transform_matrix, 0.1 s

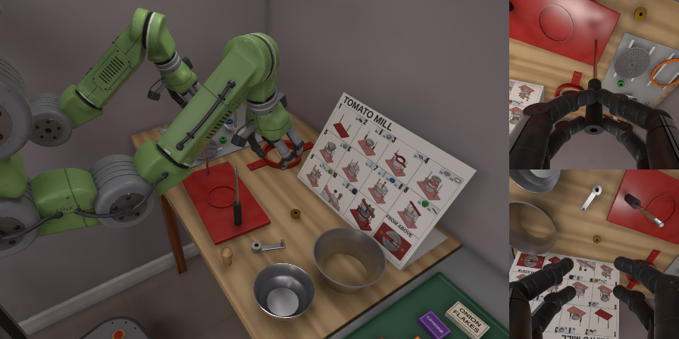R 524 -302 301, 31 0 -95, 0 100 0, 44, tips 18 -30 147, 18 30 147, -18 30 147, -18 -30 147. L 556 16 275, 39 -1 -92, 0 100 -1, 0, tips 18 9 143, 18 -4 142, -18 -16 146, -18 16 145. Base. Camera 36 -700 794, 55 52 -65, 69 -73 0
right matrix: -0.951 -0.004 0.310 0.524 -0.004 1.000 0.002 -0.302 -0.310 0.000 -0.951 0.301; gripper: 0.044; thumb: 0.018 -0.030 0.147; index: 0.018 0.030 0.147; middle: -0.018 0.030 0.147; ring: -0.018 -0.030 0.147
left matrix: -0.922 -0.001 0.387 0.556 -0.005 1.000 -0.009 0.016 -0.387 -0.010 -0.922 0.275; gripper: 0.000; thumb: 0.018 0.009 0.143; index: 0.018 -0.004 0.142; middle: -0.018 -0.016 0.146; ring: -0.018 0.016 0.145
base: 0.000 0.000 0.000

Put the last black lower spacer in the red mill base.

right matrix: -0.951 -0.004 0.310 0.524 -0.004 1.000 0.002 -0.302 -0.310 0.001 -0.951 0.301
left matrix: -0.922 -0.002 0.387 0.555 -0.006 1.000 -0.008 0.017 -0.387 -0.010 -0.922 0.240; thumb: 0.018 0.007 0.142; index: 0.018 -0.002 0.141; middle: -0.018 -0.002 0.140; ring: -0.018 0.002 0.140
